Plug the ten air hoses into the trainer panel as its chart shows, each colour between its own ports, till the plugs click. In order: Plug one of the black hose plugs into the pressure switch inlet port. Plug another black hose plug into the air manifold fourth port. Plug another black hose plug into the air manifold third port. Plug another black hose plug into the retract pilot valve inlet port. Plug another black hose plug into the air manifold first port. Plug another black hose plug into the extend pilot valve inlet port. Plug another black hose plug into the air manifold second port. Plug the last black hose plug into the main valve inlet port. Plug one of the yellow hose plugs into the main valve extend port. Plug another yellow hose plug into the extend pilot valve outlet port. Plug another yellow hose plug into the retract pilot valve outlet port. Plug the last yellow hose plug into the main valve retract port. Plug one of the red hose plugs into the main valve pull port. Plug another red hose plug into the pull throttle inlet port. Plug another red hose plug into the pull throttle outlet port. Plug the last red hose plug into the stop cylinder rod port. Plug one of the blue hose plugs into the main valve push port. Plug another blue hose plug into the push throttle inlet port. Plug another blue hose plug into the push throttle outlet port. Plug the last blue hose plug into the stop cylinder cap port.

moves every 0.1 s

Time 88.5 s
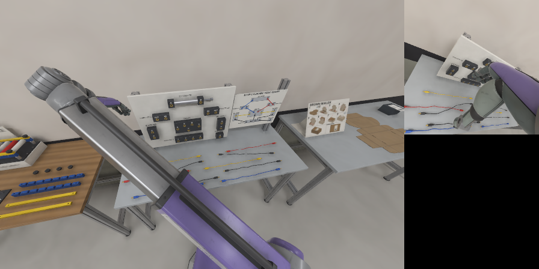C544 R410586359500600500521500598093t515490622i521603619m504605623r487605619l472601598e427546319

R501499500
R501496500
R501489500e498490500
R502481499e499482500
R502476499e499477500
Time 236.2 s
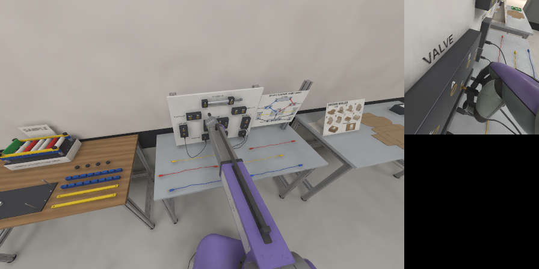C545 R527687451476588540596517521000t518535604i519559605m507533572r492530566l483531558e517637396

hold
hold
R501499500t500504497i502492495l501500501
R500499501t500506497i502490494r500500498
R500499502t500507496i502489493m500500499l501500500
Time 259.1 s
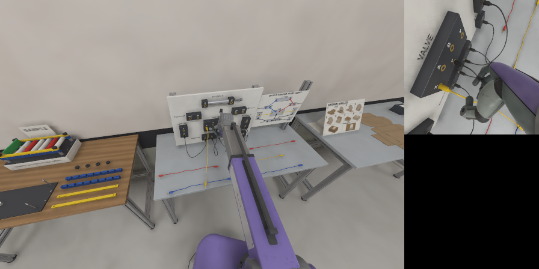C545 R517671432429563531570569520012t517526604i518569605m507536586r492531578l482532570e535622382

hold
hold
R502497494500495499500
R503497488501490498500
R503500482502486496500
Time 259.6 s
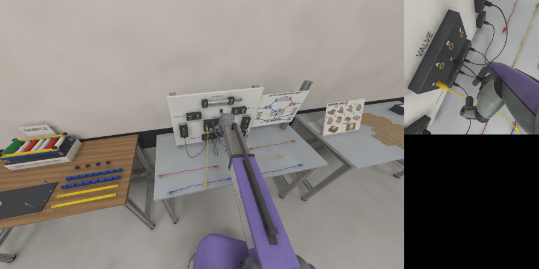C545 R517671429428564527569568524012t517526604i518569605m506537587r492531578l482532570e536621380

R501504479502482495500
R499508477502480494500
R498510478503480494500
R498512478503480495500
R497512479504480495500
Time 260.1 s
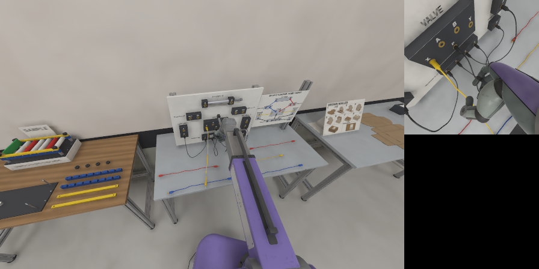C545 R516675420429570509565561546012t517526604i518569605m506537587r492531578l482532570e537625373

R497512479504480496500
R496512479504480496500
R497513480504480496500
R497513480505480496500
R497513479505480497500
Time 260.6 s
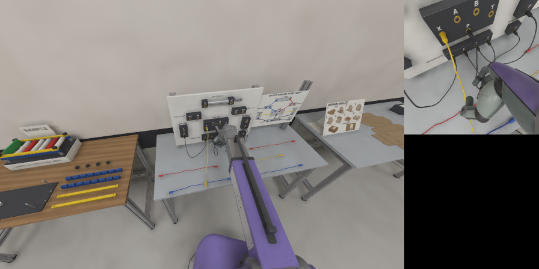C545 R514683409435575489547551572012t517526604i518569605m506537587r492531578l482532570e538630366

R496513479505480497500
R496513480506480497500
R496513480506480497500
R496513479506480498500
R496513479506480499500
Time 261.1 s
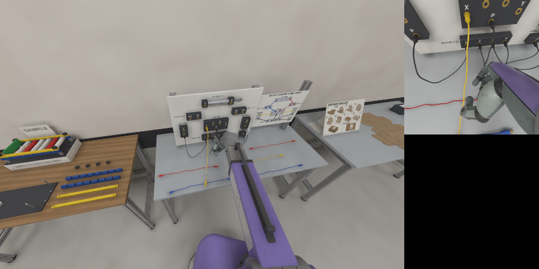C545 R512690398445580476522542588012t517526604i518569605m506537587r492531578l482532570e538636359

R496513479506480499500
R496514479506480499500
R496514479506480500500
R496514479506480501500
R496514480506480501500
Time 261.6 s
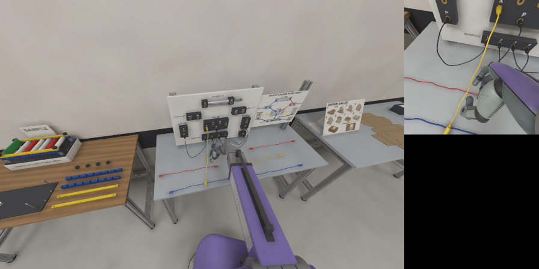C545 R510697388456584467491532594012t517526604i518569605m506537587r492531578l482532570e540643353

R496514480506480501500
R496514480506481501500
R496514479506480502500
R496515479505480502500
R496515480505480503500
